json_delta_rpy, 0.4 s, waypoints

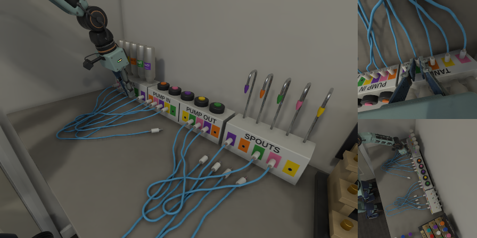R 602 185 927, 36 0 -93, -2 100 0, 13. Base. Camera 220 -419 1227, 65 56 -52, 68 -74 6

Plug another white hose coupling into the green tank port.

{"arm": {"position": {"x": 4.3, "y": 1.2, "z": 0.0}, "rotation": {"roll": 0.4, "pitch": 0.4, "yaw": -0.2}, "grip": 0.00}, "base": {"forward": -0.4, "left": 0.0, "turn_left": 0.0}}
